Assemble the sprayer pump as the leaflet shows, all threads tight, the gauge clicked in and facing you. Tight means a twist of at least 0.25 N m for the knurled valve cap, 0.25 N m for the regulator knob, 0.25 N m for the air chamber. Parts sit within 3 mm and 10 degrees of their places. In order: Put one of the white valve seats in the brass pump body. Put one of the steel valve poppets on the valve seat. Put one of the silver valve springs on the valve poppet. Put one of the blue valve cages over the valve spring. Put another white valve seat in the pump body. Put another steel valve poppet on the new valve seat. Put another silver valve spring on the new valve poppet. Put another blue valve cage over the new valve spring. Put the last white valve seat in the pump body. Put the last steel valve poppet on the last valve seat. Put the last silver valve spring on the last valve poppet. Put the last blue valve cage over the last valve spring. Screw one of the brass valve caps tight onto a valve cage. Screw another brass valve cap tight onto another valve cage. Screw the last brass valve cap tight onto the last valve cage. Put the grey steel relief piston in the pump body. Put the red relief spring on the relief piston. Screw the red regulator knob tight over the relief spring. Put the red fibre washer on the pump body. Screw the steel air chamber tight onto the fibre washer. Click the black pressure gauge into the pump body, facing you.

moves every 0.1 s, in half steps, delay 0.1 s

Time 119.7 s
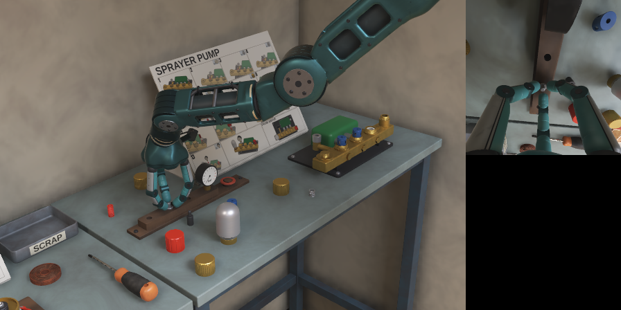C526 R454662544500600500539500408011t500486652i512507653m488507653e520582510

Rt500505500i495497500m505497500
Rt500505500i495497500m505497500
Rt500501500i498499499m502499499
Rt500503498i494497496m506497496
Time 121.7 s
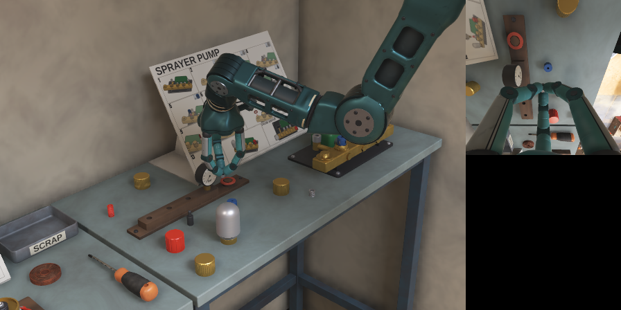C526 R489645552499600501523501403003t500490652i508505652m491505653e551601506

R603484529498518499500
R602486533500518497500
R601490538500520497500
R597492542501524498500
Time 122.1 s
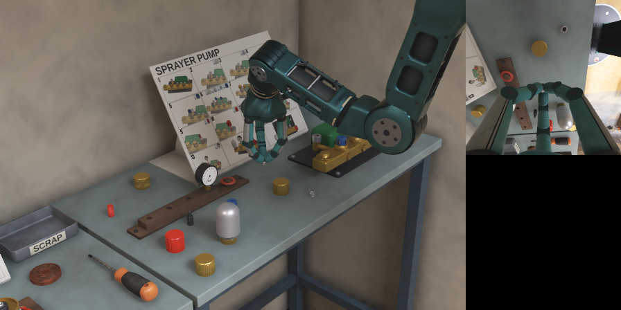C526 R511642559499600500509500400003t500490652i508505652m491505653e563605504

R595496548501526498500
R594500553500526497500
R592500554501526498500
R591500556501526498500
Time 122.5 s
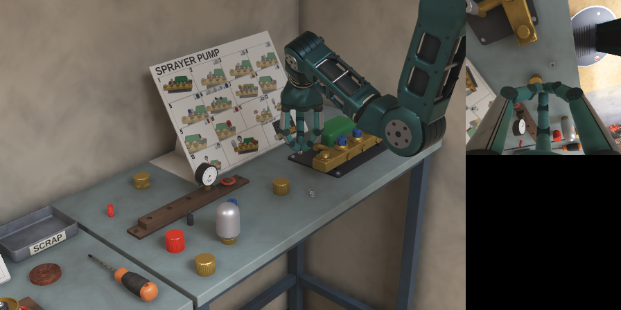C526 R532642570499600500489500401003t500490652i508505652m491505653e569606504

R587500561500524500500
R582500567501524498500i490493493m511492493
R576500574501522498500m511492493
R571500581501520498500m510492493
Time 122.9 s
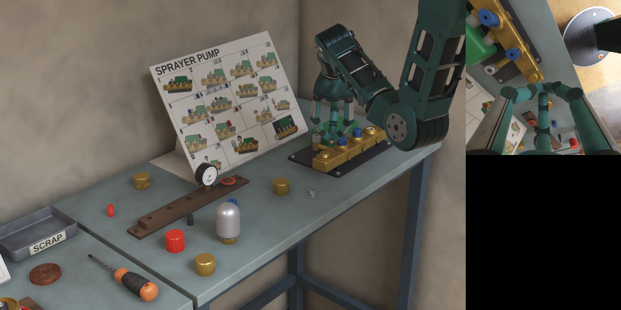C526 R550642584499600500471500404003t500490652i508504652m491505653e571605510

R567500585501518498500m510492493
R564498586501516498500i490493494m510492493
R562498586501516498500i490493494m510492493
R562500586501516498500i490493494m510492494
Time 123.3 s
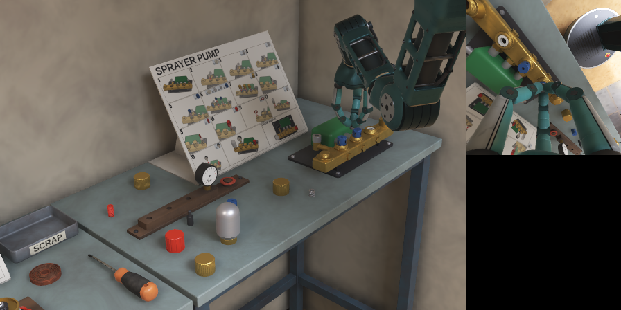C526 R565642603500600499459499409003t500490652i508505652m491505652e571600524

R561502583501516498500i490493494m510492494
R556506577501516498500i490493494m510492494
R540512556503512500500i490493494m510492493
R522514533503506500500i490493494m510492493
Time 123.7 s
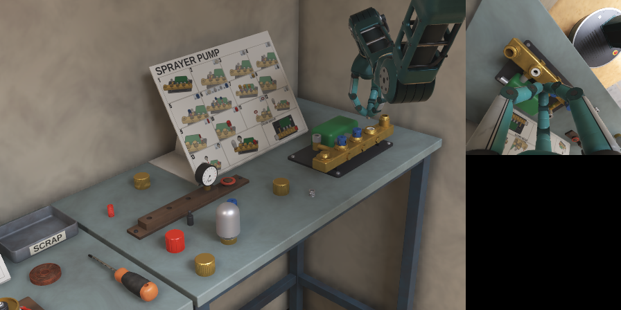C526 R577643619500600499449499414003t500490652i508505652m491505652e574594538

R509510515i490493494m510492493
Ri490493494m510492494
Ri490493494m510492494
Ri490493494m510492494
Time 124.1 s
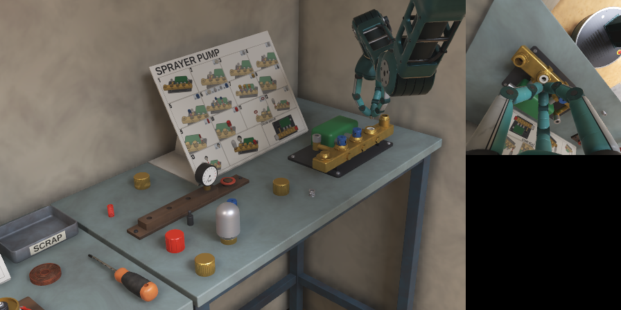C526 R578645620500600500449500414003t500490652i508505652m491505652e574593540

R498502499i490493494m510492493
R498516499i490493494m510492493
R498530499i490493494m510492493
R498532499i490493494m510492494
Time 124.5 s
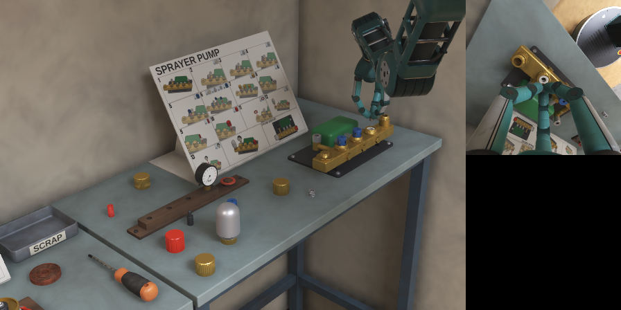C526 R578648620500600500449500414003t500490652i508505652m491505652e574593539

R498524499i490493494m510492494
R500516500i490493494m510492494
R501512498i490493494m510492493
R501510498i490493494m510492493
